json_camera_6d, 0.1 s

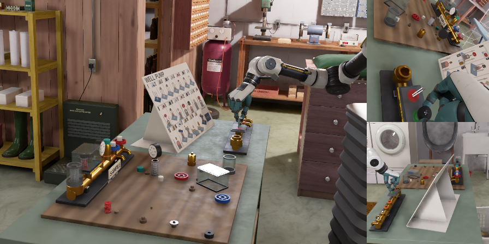R 224 -16 1851, -4 96 28, -78 14 -60, 6, tips 10 32 123, 16 61 126, 6 45 63, -10 42 57, -22 42 51. Base. Camera 1482, 4 -96 -28
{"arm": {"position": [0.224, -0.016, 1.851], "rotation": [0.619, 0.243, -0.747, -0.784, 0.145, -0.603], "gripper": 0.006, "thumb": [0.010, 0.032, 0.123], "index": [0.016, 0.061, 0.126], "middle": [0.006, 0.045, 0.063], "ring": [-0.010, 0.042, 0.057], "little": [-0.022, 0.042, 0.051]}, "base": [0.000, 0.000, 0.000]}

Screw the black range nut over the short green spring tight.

{"arm": {"position": [0.224, -0.017, 1.852], "rotation": [0.663, 0.234, -0.711, -0.748, 0.158, -0.645], "gripper": 0.000, "thumb": [0.022, 0.069, 0.105], "index": [0.023, 0.024, 0.105], "middle": [0.006, 0.045, 0.063], "ring": [-0.010, 0.042, 0.056], "little": [-0.022, 0.042, 0.051]}, "base": [0.000, 0.000, 0.000]}
